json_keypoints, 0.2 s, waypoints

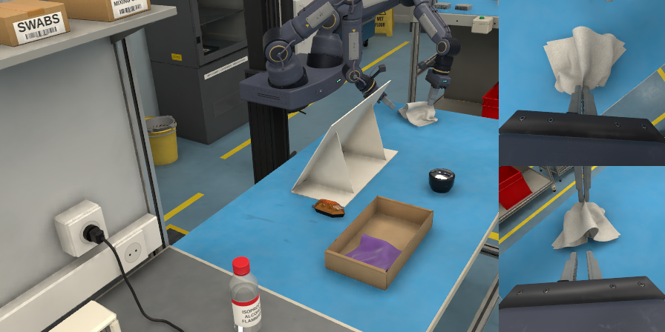R 423 51 66, 51 50 -69, 70 -71 0, 16. L 543 151 65, -18 -16 -97, -71 71 1, 2. Base. Camera 1250 -1804 880, -58 67 -47, 78 62 -8
{"right": {"points": [361.0, -9.7, 149.3, 409.7, 63.7, 65.9, 435.3, 38.0, 66.0]}, "left": {"points": [564.5, 170.8, 181.9, 535.4, 159.1, 65.5, 551.1, 143.4, 65.3]}, "base": [0.0, 0.0, 0.000]}

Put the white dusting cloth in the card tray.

{"right": {"points": [362.7, -3.9, 155.1, 411.5, 69.6, 71.8, 437.1, 43.8, 71.9]}, "left": {"points": [564.5, 170.8, 182.2, 536.2, 158.3, 65.8, 550.3, 144.2, 65.6]}, "base": [0.0, 0.2, 0.000]}
